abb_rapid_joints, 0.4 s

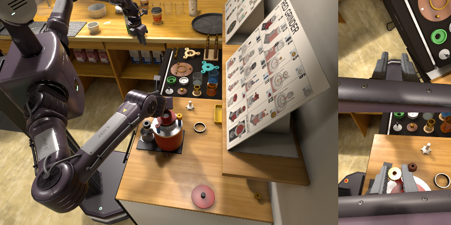R joints 117 79 -112 123 -48 27 -108, 452 -166 220, 21 68 -70, 96 -29 0, 24. L joints 143 58 -141 105 -76 14 -22, 488 370 196, 15 8 -99, 50 -87 1, 23. Torso joints 772. Base. Camera 356 -767 856, 14 64 -76, 95 -29 -7
T_ROB_R: MoveAbsJ [117.3,79.2,-111.6,122.6,-48.3,26.6,-107.7], vmax, fine, tool0;
T_ROB_R: g_MoveTo 23.8;
T_ROB_L: MoveAbsJ [142.9,58.4,-140.9,105.4,-76.2,14.0,-21.7], vmax, fine, tool0;
T_ROB_L: g_MoveTo 22.8;
Set_torso [772.1];
Set_base [0.0,0.0,0.0];

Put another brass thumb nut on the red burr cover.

T_ROB_R: MoveAbsJ [117.0,78.6,-111.5,122.2,-48.0,26.6,-107.6], vmax, fine, tool0;
T_ROB_R: g_MoveTo 0.0;
Set_base [0.0,0.1,0.0];
